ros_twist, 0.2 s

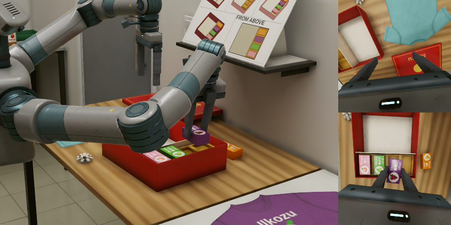R 553 -376 140, -1 24 -97, 100 7 0, 46. L 557 -7 212, 0 0 -100, 0 100 0, 128. Base. Camera -155 -1658 714, 41 85 -33, 90 -43 2

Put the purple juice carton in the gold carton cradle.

right_twist: {linear: {x: -0.010, y: 0.031, z: -0.017}, angular: {x: 0.00, y: -0.01, z: 0.33}}
right_gripper: {position: 0.044}
left_twist: {linear: {x: 0.000, y: 0.000, z: 0.000}, angular: {x: 0.00, y: 0.00, z: 0.00}}
left_gripper: {position: 0.128}
cmd_vel: {linear: {x: 0.000, y: 0.000}, angular: {z: 0.00}}
